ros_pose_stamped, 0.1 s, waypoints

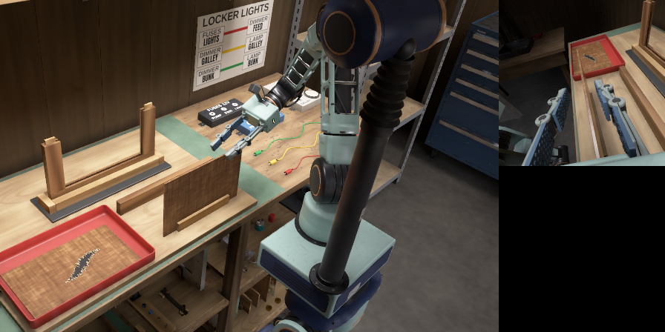R 378 10 230, 2 91 -41, 100 -2 0, 46. Base. Camera -397 898 1026, 49 -64 -58, -73 -67 12
pose: {position: {x: 0.3781, y: 0.0105, z: 0.2300}, orientation: {x: -0.599, y: -0.590, z: -0.387, w: 0.378}}
gripper: {position: 0.0456}
base: {forward: 0.0000, left: 0.0000, turn_left: 0.000}

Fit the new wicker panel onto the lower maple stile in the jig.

pose: {position: {x: 0.3772, y: 0.0076, z: 0.2297}, orientation: {x: -0.598, y: -0.592, z: -0.386, w: 0.378}}
base: {forward: -0.0001, left: 0.0002, turn_left: 0.000}
